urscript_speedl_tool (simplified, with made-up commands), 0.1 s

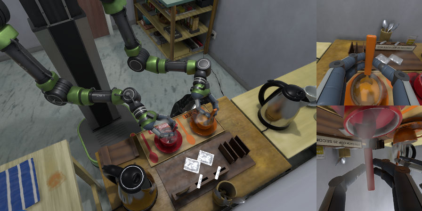R 42 721 411, 90 34 -28, 30 0 96, 11, tips 0 -14 145, 12 15 146, -12 14 147. L 222 720 495, 35 37 -86, -93 1 -38, 11, tips 0 14 145, 12 -15 147, -12 -15 147. Base. Camera 865, -2 80 61, 100 3 0

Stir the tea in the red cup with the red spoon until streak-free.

right: speedl(in_tool([0.018, 0.045, -0.055, 0.00, 0.00, 0.00]), a=5)
right: rq_move(255)
right: set_thumb([0.000, 0.000, 0.000])
right: set_index([0.000, 0.000, 0.000])
right: set_middle([0.000, 0.000, 0.000])
left: speedl(in_tool([-0.028, -0.005, -0.062, 0.00, 0.00, 0.00]), a=5)
left: rq_move(255)
left: set_thumb([0.000, 0.000, 0.000])
left: set_index([0.000, 0.000, 0.000])
left: set_middle([0.000, 0.000, 0.000])
set_base([0.000, 0.000, 0.00])
